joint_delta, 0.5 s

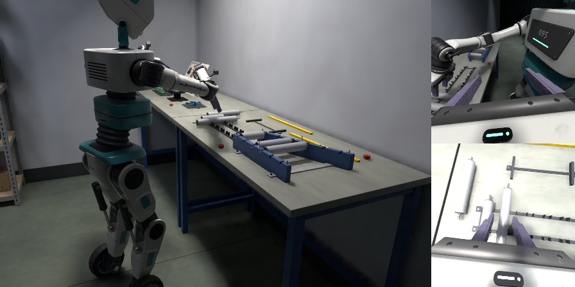R joints 71 7 -66 73 -141 93 77, 631 -46 100, 45 -9 -89, -36 -93 -9, 52. L joints 47 57 -25 113 -45 84 -40, 335 121 305, -25 -88 -40, -96 19 18, 128. Torso joints 386. Base. Camera -734 -1379 523, 68 66 -32, 70 -71 1

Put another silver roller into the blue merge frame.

R462501477484477452510500
